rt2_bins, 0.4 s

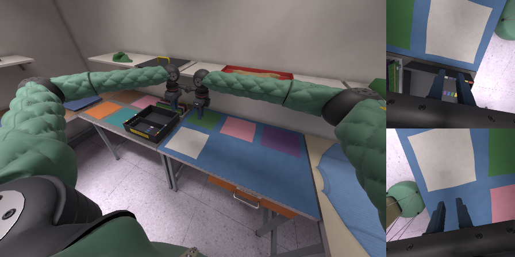R 708 247 1005, 0 0 -100, 100 -4 0, 22. L 713 418 1004, 0 0 -100, -100 3 0, 23. Base. Camera 141 41 1432, 69 31 -66, 41 -91 0

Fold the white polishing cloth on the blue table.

0 128 128 97 128 128 128 204 128 129 97 128 128 128 202 128 128 128
